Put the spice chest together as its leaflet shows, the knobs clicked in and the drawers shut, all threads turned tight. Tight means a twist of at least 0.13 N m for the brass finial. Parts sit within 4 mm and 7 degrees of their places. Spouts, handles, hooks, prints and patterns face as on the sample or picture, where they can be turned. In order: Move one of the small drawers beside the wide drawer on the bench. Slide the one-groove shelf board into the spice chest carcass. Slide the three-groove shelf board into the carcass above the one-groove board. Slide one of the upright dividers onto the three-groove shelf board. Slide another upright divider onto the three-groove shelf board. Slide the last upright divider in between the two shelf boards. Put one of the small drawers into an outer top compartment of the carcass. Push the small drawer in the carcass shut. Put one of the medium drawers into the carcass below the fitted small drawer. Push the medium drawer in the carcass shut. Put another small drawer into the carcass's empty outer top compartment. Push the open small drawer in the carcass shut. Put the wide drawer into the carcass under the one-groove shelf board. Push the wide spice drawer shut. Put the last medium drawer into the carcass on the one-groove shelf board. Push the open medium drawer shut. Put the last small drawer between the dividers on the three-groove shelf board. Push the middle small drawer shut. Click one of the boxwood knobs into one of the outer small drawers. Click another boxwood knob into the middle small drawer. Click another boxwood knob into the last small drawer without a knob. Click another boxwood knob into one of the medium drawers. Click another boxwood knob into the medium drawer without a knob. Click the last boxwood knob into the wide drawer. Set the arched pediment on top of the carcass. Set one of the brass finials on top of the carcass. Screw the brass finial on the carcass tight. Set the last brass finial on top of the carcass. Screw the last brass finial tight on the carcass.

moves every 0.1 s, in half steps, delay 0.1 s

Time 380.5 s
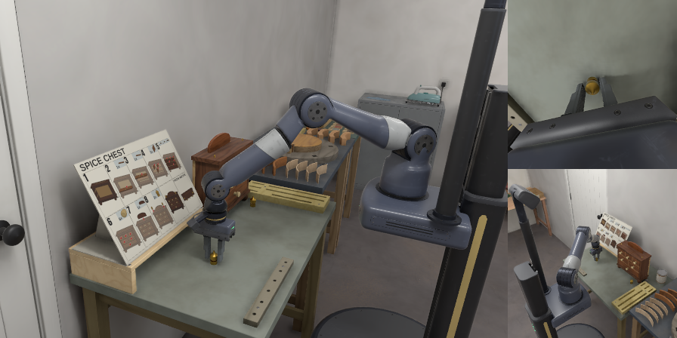C521 R480670508499600500407499538025e544557526

hold
hold
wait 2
R502472504500498500500
R502446512500492498500
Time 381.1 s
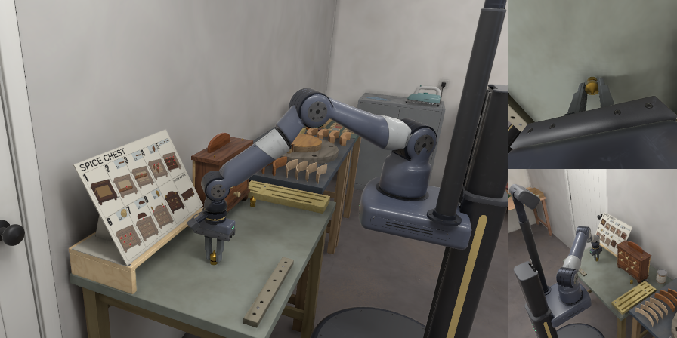C521 R481669508499600500407499537023e544557526

R501422534500476496500
R502410558500460494500
R500398570500450492500
R501398572500446492500
